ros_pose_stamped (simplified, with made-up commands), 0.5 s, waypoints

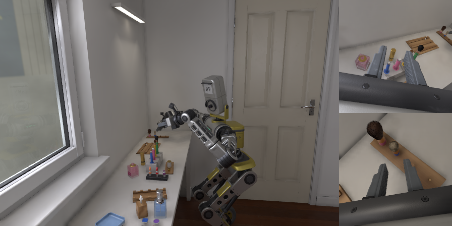R 442 -490 90, 43 -52 -74, -77 -64 0, 29. L 470 247 334, 59 -72 -36, -77 -64 0, 32. Base. Camera 583 1533 678, -12 -97 -21, -99 13 -3
right_pose: {position: {x: 0.4421, y: -0.4899, z: 0.0896}, orientation: {x: 0.845, y: -0.398, z: 0.324, w: 0.153}}
right_gripper: {position: 0.0290}
left_pose: {position: {x: 0.4700, y: 0.2471, z: 0.3345}, orientation: {x: 0.746, y: -0.353, z: 0.511, w: 0.240}}
left_gripper: {position: 0.0323}
base: {forward: 0.0000, left: 0.0000, turn_left: 0.000}

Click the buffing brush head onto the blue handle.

right_pose: {position: {x: 0.4764, y: -0.5321, z: 0.0314}, orientation: {x: 0.845, y: -0.398, z: 0.324, w: 0.152}}
left_pose: {position: {x: 0.4700, y: 0.2471, z: 0.3344}, orientation: {x: 0.746, y: -0.352, z: 0.511, w: 0.241}}
base: {forward: -0.0002, left: 0.0000, turn_left: 0.000}
